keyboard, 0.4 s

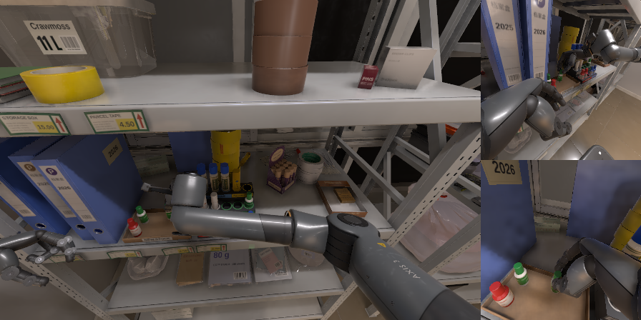R -234 460 401, -50 87 -3, -5 0 100, 11, tips 17 29 123, 24 58 125, 6 56 124, -13 40 67. L -412 430 190, 66 71 -25, -36 0 -93, 35, tips 17 -21 124, 26 -72 125, 6 -73 125, -13 -40 66. Base. Camera 1534, 0 58 81, 100 0 0

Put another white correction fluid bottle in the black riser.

R> r8 x11 thumb 1 6 -1 index -1 -3 -1 middle 0 -3 -1 ring 0 0 -4 L> x1
